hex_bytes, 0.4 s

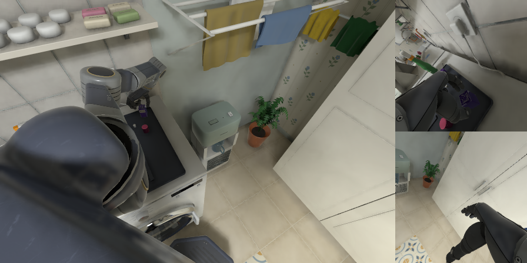R 462 421 -49, 0 100 0, 63 0 78, 96, tips 15 -12 123, 21 106 124, 4 106 125, -13 107 122, -28 104 102. L -284 601 636, 0 100 0, 99 0 12, 46, tips 15 -16 124, 24 -77 125, 6 -78 125, -10 -40 66, -22 -39 59. Base. Head 39 52. Camera 677, 0 79 62, 100 0 0

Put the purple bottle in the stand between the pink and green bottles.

8008008008008008000008008008008008008008008008008008008008008008007F98008B7800800800842800800800800800800800800800800800800800800800800800800800800
